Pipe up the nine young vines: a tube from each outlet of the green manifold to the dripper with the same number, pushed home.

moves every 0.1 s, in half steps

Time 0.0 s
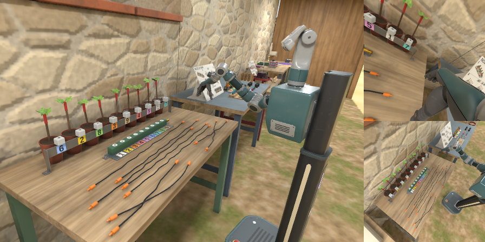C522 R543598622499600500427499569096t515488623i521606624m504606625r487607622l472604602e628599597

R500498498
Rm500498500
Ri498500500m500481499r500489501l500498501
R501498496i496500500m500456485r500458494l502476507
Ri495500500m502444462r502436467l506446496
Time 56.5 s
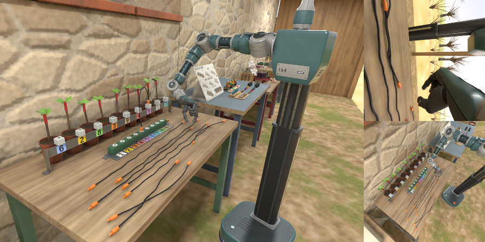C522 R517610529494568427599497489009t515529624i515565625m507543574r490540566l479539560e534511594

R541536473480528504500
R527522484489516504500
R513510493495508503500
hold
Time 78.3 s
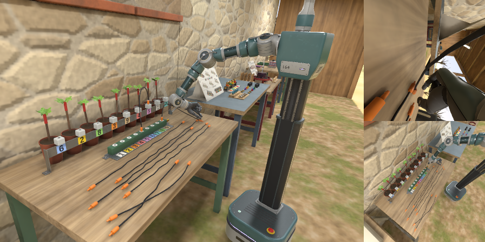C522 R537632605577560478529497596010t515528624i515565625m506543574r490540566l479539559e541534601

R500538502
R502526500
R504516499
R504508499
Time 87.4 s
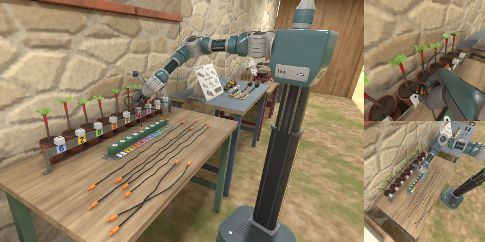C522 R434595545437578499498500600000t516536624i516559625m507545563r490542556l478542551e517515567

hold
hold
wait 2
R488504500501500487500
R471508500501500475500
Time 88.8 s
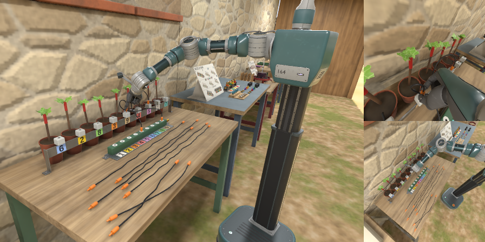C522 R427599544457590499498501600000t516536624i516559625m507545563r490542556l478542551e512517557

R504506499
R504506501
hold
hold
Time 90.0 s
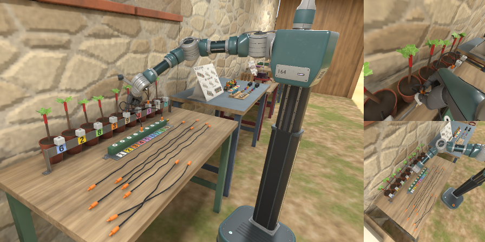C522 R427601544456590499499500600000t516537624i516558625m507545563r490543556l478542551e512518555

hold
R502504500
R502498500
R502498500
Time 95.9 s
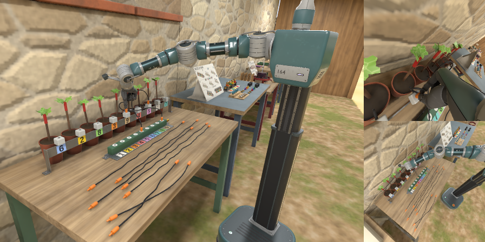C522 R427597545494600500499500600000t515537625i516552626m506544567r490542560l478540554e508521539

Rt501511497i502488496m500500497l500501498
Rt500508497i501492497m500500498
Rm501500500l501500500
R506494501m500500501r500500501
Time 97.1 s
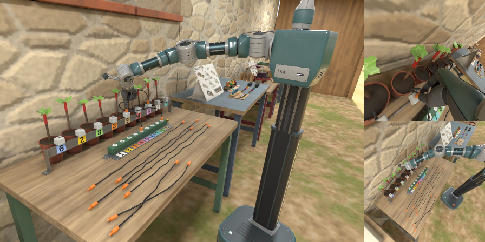C522 R427597545494600500499500600000t515537625i516553626m506544567r490542559l478540554e508521540

R506488501t500493499i499511500m500500506r500500504l501498504
R508480498t500492499i499514499m500500506r500500504
R515470493500496498500t500493499m500500504r500501503l501498503
R525466484501492494500t500497500i499505499r500500502l500500502
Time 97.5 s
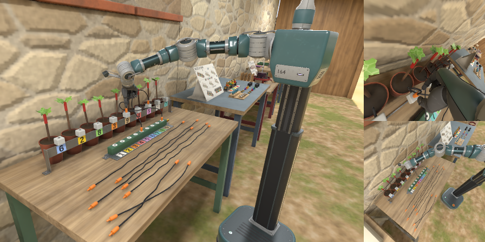C522 R428593544495600500497500600010t515529624i516565625m506544574r490541564l479539558e508518542

R543464473501486487500r500500502l500500502
R563468458502478481500
R584476442503470477500r500499501
R598486431506464472500
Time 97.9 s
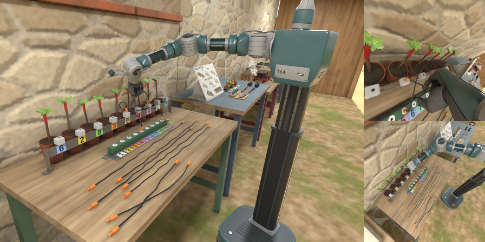C522 R439587537506600502483499599010t515529624i515565625m506543574r490541566l478539559e510513552

R606492423510460469500
R608496420512460469500
R608500420514460469500e495494485
R608504420516462470500e490496469
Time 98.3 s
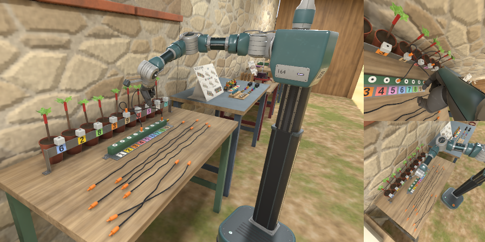C522 R464586520526595517452497588010t515529625i515565625m506543574r490540566l478539559e511511553

R608514420519462472500
R608526422519462474500
R606538423519464476500
R603548425522464477500e484518403
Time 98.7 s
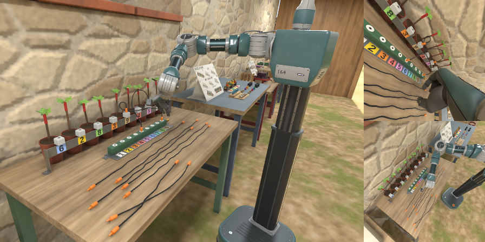C522 R483591506534587535433496574010t515529625i515565625m506543574r490540566l478539559e507513542

R603556427522464479500e488518392
R603556425523464481500e495522378
R603558427523466483500e506532372
R602554430523466485500e519542374
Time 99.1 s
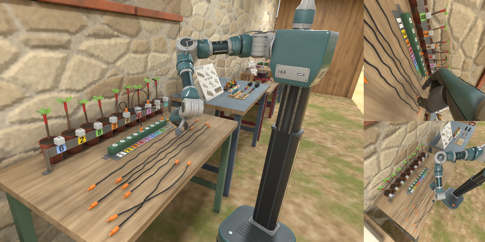C522 R504602491533574559415496553010t515529625i515565625m506543574r490540566l478539559e506518517

R593550438522470487500e529548384
R579542447518474490500e534534391
R557530461515482493500e531520416
R538520476509488496500
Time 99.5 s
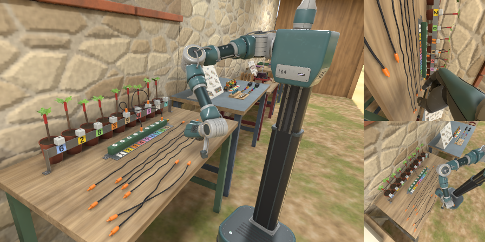C522 R521611480525561575406496535010t515529625i515565625m506543574r490540566l478539559e513526494

R518510490504494497500
hold
R502498500
hold
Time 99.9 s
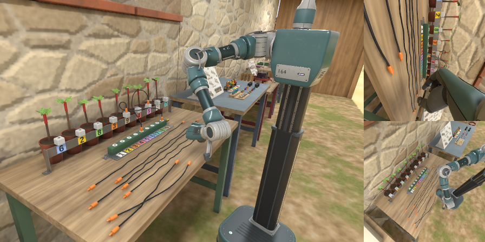C522 R522612479524561576406497533010t515529625i515565625m506543574r490540566l478539559e514527492

hold
hold
R500500500
R498502500
hold
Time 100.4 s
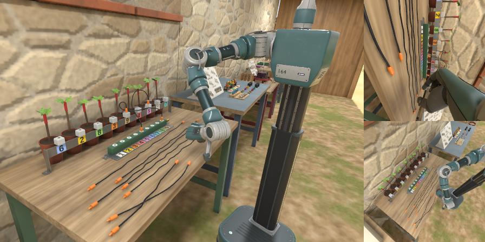C522 R522612479524561576406496533010t515529625i515565625m506543574r490540566l478539559e514527492

R502500500
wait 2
B501500500
B509502500
B521504501
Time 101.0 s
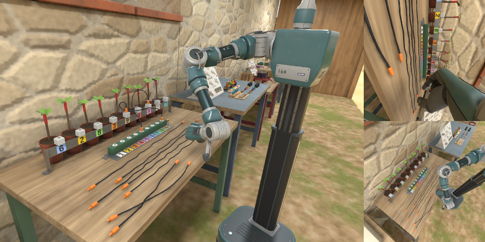C522 R522612479524561576406496533010t515529625i515565625m506543574r490540566l478539559e514527491

B531505501
B533505502
B527505501
B515503500
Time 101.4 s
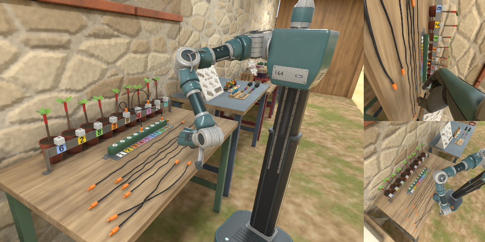C522 R513613466524560576405497532010t515529625i515565625m506543574r490540566l478539559e507527480

hold
hold
hold
hold
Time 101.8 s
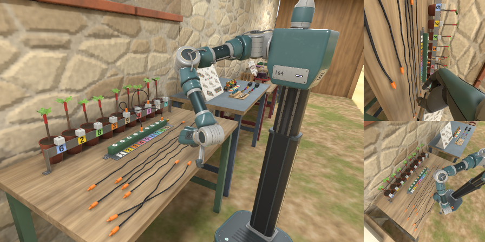C522 R514612468524561576406496533010t515529625i515565625m506543574r490540566l478539559e506527480

hold
hold
hold
hold
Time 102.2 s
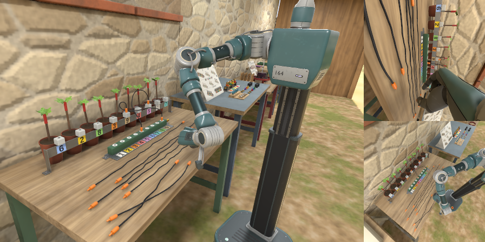C522 R514612467524561576406497533010t515529625i515565625m506543574r490540566l478539559e506527479

hold
hold
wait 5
R502512500
R502528500
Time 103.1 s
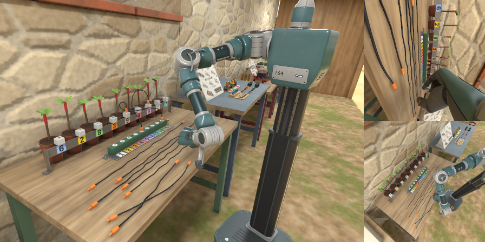C522 R514612467524561576406497533010t515529625i515565625m506543574r490540566l478539559e506528479

R504552501500502500500
R504568501
R502574502500502500500
R502570502
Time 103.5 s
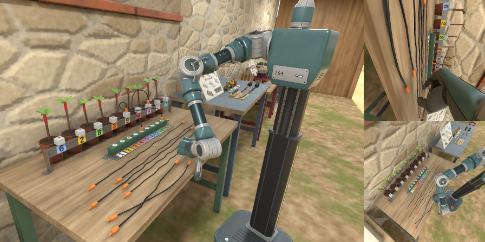C522 R514626467525560576406497534010t515529625i515565625m506543574r490540566l478539559e511536476

R502558502
R502544500
R502528500
R502516500
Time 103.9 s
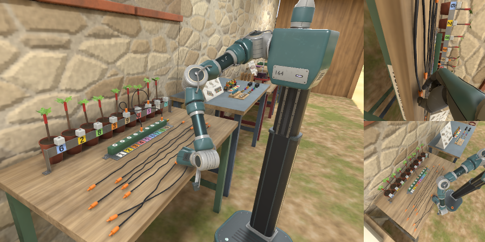C522 R513636467525560576406497534010t515529625i515565625m506543574r490540566l478539559e515544474

hold
R502502502
hold
Rt503500500
Rt502503500i500498500
Rt502505500i500496500
hold
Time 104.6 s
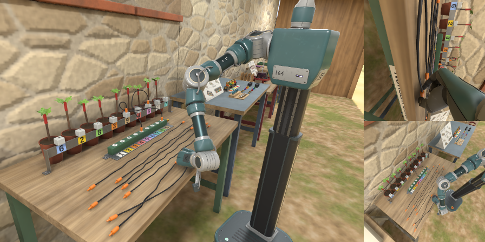C522 R513637467525561575406497534010t513529624i515565625m506543574r490540566l478539559e515544474

Rt502506500i501495500
Rt502505500i501494500
Rt502505500i501493500
Rt501506500i501492500
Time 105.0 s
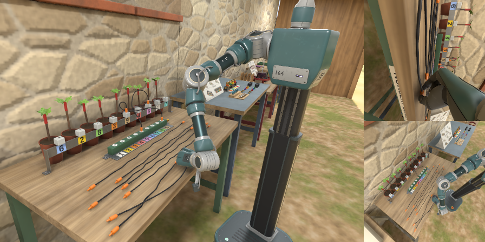C522 R513637467525561576406496534003t514535625i515562627m506543574r490540566l478539559e515544474

Rt501506500i501491499
Rt501504499i501492498
Rt502510496i502486495m500500498r500500498l501501499
Rt503516493i504479492m500500497r500500497l501500497
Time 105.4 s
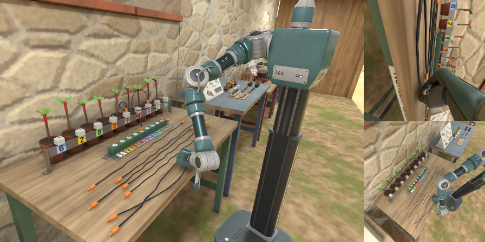C522 R513636467525561576406496534000t514537625i515561627m506543574r490540566l478539559e515544474

Rt503518493i504477491
Rt503518493m500500497r500500497l501500497
Rm500500497r500500497l501501497
R506502501m500500497
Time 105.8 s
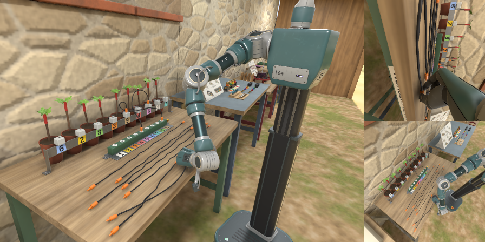C522 R513636467525561576406496534000t514538624i515560627m507544570r490540562l479539556e515544474

R506496501m500500497r500500497l500500498
R504486501m500500497l500500498
R501468504496504501500t502515495i503480493m500500497r500501497l500500498
R493456508493506504500t501510497i502486495m500500497l500501498
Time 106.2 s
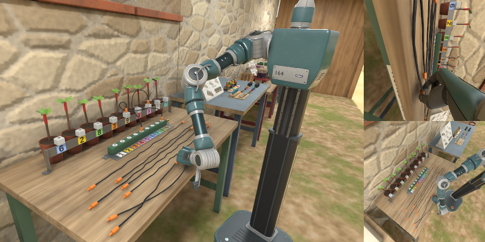C522 R513634467525561575406497535000t514538624i515559626m507544567r490540559l479540553e513542475

R481448514485510507500t501508498i502488496m500500497r500501498
R468446523478516511500t501510497i502487496r500501499l500501499
R452448535467526517500i502488496m500501498l500501499
R443452542458532523500t502513496i502487496r499501499
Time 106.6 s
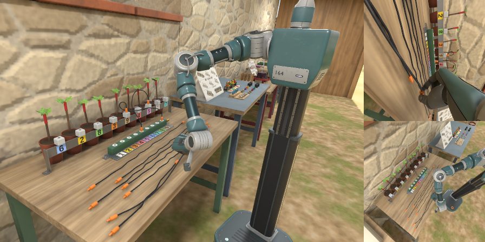C522 R507624471528575561411496546000t514536625i516559626m507544564r490541557l478541551e504530488

R438454548454534526500t502515495i502485495r499501499
R437456550455534530500t502511497i502489497
R436458548456536534500
R438460548458536535500r500501500
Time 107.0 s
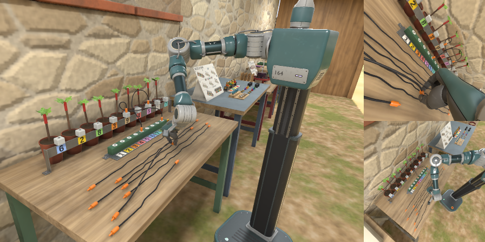C522 R494617479523592531424497565001t514536625i516559627m507545563r490542556l478541551e498518514

R439466550463536538500t502510497
R437472550465538540500
R433484551470540541500
R431494551474542544500
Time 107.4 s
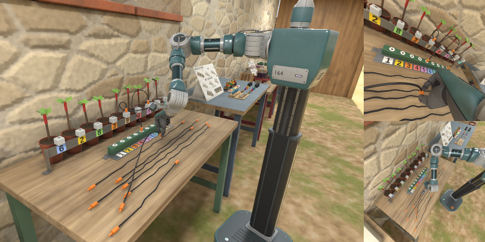C522 R478610489496600498448500585001t514536625i516559627m507545563r490543556l478541551e500514535

R427508552479544545500
R425516550483546546500
R423522553487546546500e498514490
R424522548491546545500t502513496i501488496e496520478
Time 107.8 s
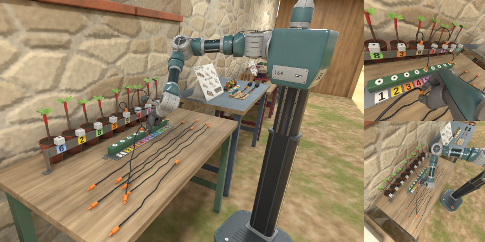C522 R460613500463592492478500598001t514536625i516559627m507545563r490543556l478541551e502517538

R431518543494542542500t503515495i502486495e497526474
R445516538497536535500t503516494i502484494e495528468
R461510527499526527500t503518493i503483493
R477506517502516518500t503519493i503481493
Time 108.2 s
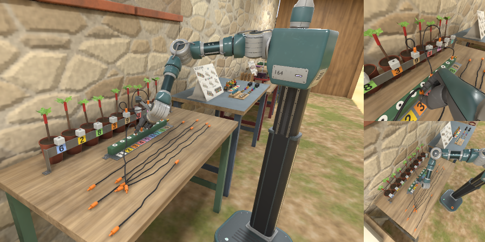C522 R446616508440580502504500600000t514536625i516558626m507545563r490543556l478541551e501522532

R491502508502508510500t503518494i503483494r500500499
Rt503512496i502488496
Rt503510497i502490497
hold
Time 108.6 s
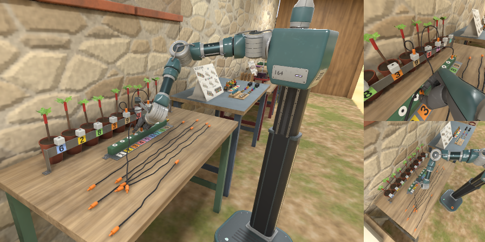C522 R445617509437577505507500600001t514536625i516559626m507545563r490543556l478541551e501523531

R500500500
R484506501498500498500
R469512500497500496500
R469512500499500496500
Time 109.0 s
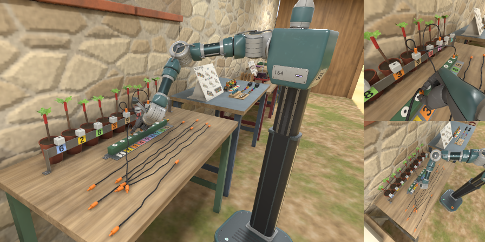C522 R441618509438578504507501600001t514536625i516559626m507545563r490543556l478541551e501524529

R480508500
R492506500
R500506500
R502504500
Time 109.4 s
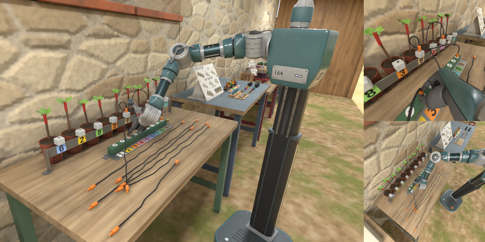C522 R438620509439579504507501600001t514536625i516559626m507545563r490543556l478541551e500526527

R502502502
hold
hold
hold
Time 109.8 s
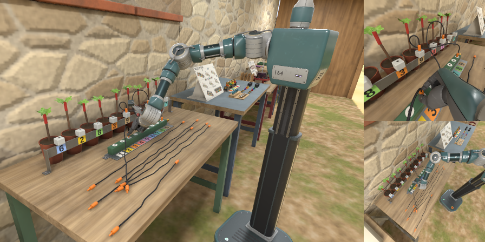C522 R438621509438579504507500600001t514536625i516559626m507545563r490543556l478541551e500526527

R504500499
R504502499
R504504499
R502504500
